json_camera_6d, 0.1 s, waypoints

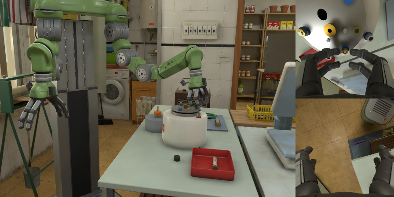R -373 85 982, -2 98 21, 49 -17 86, 126, tips 19 -86 139, 18 86 140, -18 86 139, -18 -86 139. L 253 38 1305, 14 99 8, 66 -15 74, 20, tips 18 18 131, 18 -18 131, -18 -18 131, -18 18 131. Base. Camera 503, 1 -98 -21
{"right": {"position": [-0.373, 0.085, 0.982], "rotation": [-0.873, -0.117, 0.473, 0.487, -0.174, 0.856], "gripper": 0.126, "thumb": [0.019, -0.086, 0.139], "index": [0.018, 0.086, 0.140], "middle": [-0.018, 0.086, 0.139], "ring": [-0.018, -0.086, 0.139]}, "left": {"position": [0.253, 0.038, 1.305], "rotation": [-0.740, 0.046, 0.671, 0.658, -0.153, 0.737], "gripper": 0.020, "thumb": [0.018, 0.018, 0.131], "index": [0.018, -0.018, 0.131], "middle": [-0.018, -0.018, 0.131], "ring": [-0.018, 0.018, 0.131]}, "base": [0.000, 0.000, 0.000]}

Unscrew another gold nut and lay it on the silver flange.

{"right": {"position": [-0.374, 0.085, 0.982], "rotation": [-0.873, -0.117, 0.473, 0.487, -0.174, 0.856], "gripper": 0.126, "thumb": [0.019, -0.086, 0.139], "index": [0.018, 0.086, 0.139], "middle": [-0.018, 0.086, 0.139], "ring": [-0.018, -0.086, 0.139]}, "left": {"position": [0.239, 0.040, 1.299], "rotation": [0.030, -0.019, 0.999, 0.999, 0.018, -0.029], "gripper": 0.020, "thumb": [0.018, 0.018, 0.131], "index": [0.018, -0.018, 0.131], "middle": [-0.018, -0.017, 0.130], "ring": [-0.018, 0.017, 0.130]}, "base": [0.000, 0.000, 0.000]}
